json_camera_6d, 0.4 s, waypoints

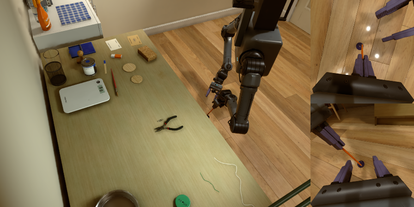R 460 -52 1963, -47 88 -6, -81 -41 41, 62. L 471 25 1879, -15 42 89, 88 -36 32, 6. Base. Camera 1611, 0 -66 -75
{"right": {"position": [0.460, -0.052, 1.963], "rotation": [-0.339, -0.239, -0.910, -0.814, -0.411, 0.411], "gripper": 0.062}, "left": {"position": [0.471, 0.025, 1.879], "rotation": [-0.457, -0.831, 0.317, 0.876, -0.360, 0.321], "gripper": 0.006}, "base": [0.000, 0.000, 0.000]}

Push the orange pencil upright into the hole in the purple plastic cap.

{"right": {"position": [0.469, 0.026, 1.992], "rotation": [-0.320, -0.239, -0.917, -0.809, -0.434, 0.396], "gripper": 0.062}, "left": {"position": [0.477, 0.014, 1.829], "rotation": [-0.456, -0.831, 0.317, 0.877, -0.359, 0.319], "gripper": 0.000}, "base": [0.000, 0.000, 0.000]}
